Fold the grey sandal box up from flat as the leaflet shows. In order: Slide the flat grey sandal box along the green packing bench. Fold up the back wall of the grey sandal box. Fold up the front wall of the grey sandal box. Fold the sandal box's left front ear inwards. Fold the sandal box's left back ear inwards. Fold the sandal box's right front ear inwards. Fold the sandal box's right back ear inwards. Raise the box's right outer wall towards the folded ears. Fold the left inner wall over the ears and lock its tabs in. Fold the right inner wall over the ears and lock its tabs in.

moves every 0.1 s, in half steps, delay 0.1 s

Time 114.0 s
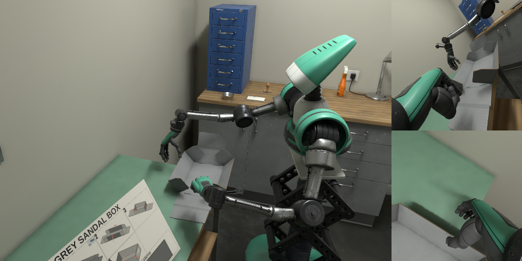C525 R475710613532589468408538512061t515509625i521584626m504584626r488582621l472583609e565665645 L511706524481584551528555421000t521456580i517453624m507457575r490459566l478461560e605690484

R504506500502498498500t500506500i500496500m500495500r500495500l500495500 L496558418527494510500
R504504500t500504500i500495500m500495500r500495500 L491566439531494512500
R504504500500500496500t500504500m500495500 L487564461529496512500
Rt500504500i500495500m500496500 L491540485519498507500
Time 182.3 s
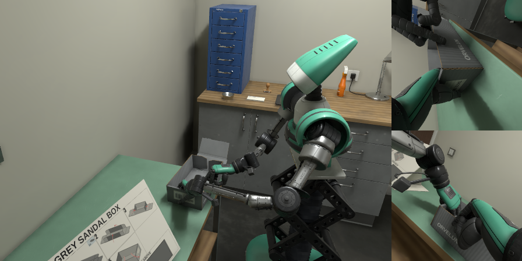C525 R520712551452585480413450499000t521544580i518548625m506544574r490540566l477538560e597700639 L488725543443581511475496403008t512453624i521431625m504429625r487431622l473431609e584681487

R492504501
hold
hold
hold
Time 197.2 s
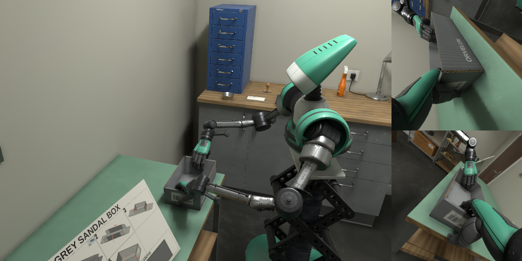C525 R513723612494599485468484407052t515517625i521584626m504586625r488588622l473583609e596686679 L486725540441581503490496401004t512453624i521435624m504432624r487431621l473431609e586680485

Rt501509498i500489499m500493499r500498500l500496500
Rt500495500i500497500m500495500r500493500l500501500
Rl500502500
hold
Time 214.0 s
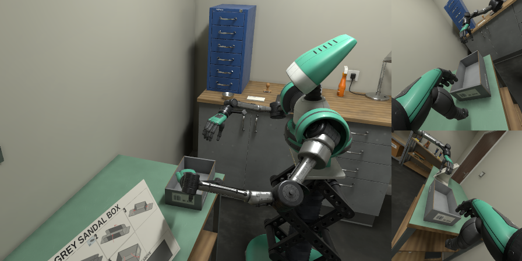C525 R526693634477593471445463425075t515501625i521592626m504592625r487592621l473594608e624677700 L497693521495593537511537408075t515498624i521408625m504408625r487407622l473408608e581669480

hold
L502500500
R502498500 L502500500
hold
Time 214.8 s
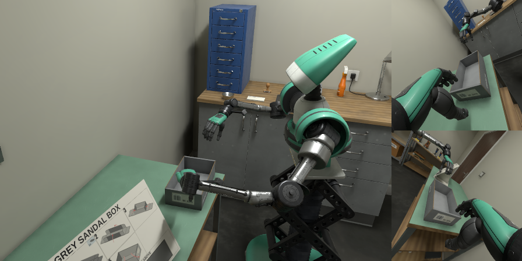C525 R527692634477593471445463425075t515501625i521592626m504592625r487592621l473594608e624677700 L498693522495593537511537408075t515498624i521408625m504408625r487407622l473408608e581669480

hold
R500500500
hold
hold
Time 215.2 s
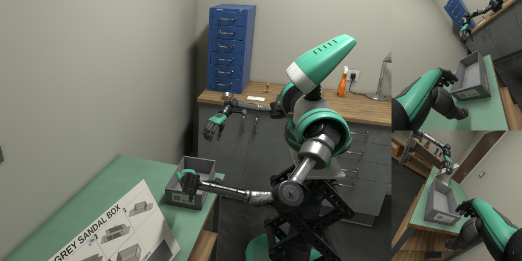C525 R527693634477593471445463425075t515501625i521592626m504592625r487592621l473594608e624677700 L498693522495593537511537408075t515498624i521408625m504408625r487407622l473408608e581669480

done
